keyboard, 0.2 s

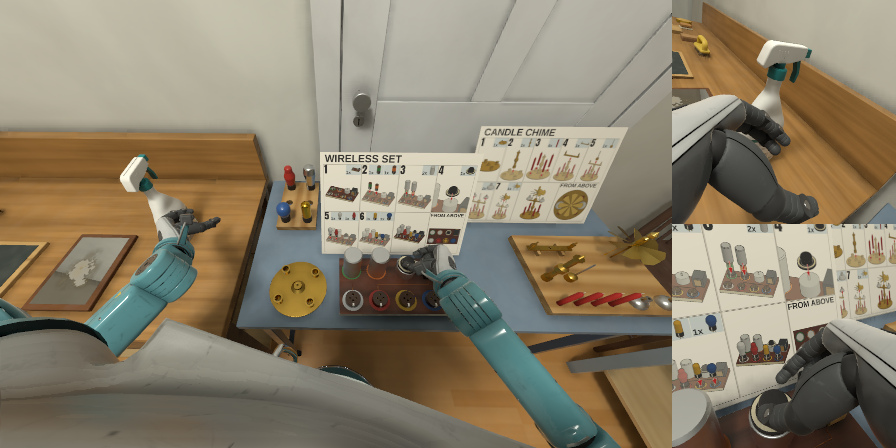R 199 529 285, -44 79 44, 70 -1 72, 16, tips 15 25 125, 15 68 126, 6 44 74. L -333 445 355, 24 52 82, 96 -1 -27, 60, tips 15 -9 124, 21 -85 126, 4 -84 126. Base. Camera 626, 0 80 60, 100 0 0

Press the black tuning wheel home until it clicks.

R> f3 x7 thumb 0 3 0 index 0 -3 0 L> x1
